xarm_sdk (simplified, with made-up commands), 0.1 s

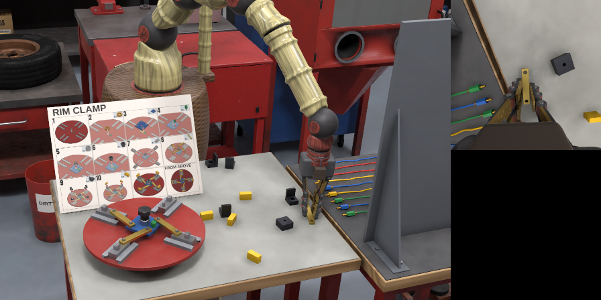R 669 259 22, -2 -1 -100, -31 -95 2, 15. Base. Camera 2006 -618 1041, -81 36 -47, 39 92 4
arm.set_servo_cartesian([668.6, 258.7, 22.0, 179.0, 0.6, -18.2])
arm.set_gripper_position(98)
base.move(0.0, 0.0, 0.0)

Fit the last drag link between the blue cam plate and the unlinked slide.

arm.set_servo_cartesian([668.6, 255.9, 26.8, 179.2, 0.5, -18.7])
arm.set_gripper_position(47)
